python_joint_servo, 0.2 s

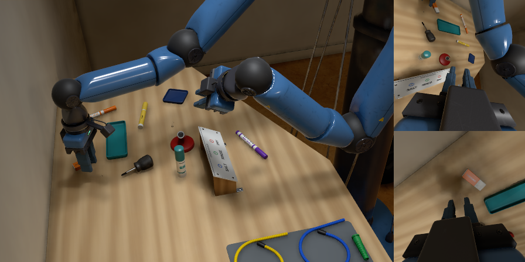R joints 8 48 46 0 -94 39, 687 -295 851, 0 0 -100, -73 -69 0, 24. L joints -26 15 121 43 -101 12, 427 -122 1026, 4 -77 -63, -62 -52 59, 20. Torso joints 642. Base. Camera 958 630 1681, -43 -64 -63, -79 60 -7
right.servo_j([0.131, 0.830, 0.811, 0.004, -1.641, 0.684])
right.gripper.move(0.024)
left.servo_j([-0.456, 0.259, 2.116, 0.758, -1.766, 0.207])
left.gripper.move(0.020)
torso.move(0.642)
base.move(0.000, 0.000, 0.000)

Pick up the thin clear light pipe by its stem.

right.servo_j([0.131, 0.828, 0.838, 0.004, -1.666, 0.684])
left.servo_j([-0.456, 0.273, 2.125, 0.761, -1.783, 0.223])
torso.move(0.628)
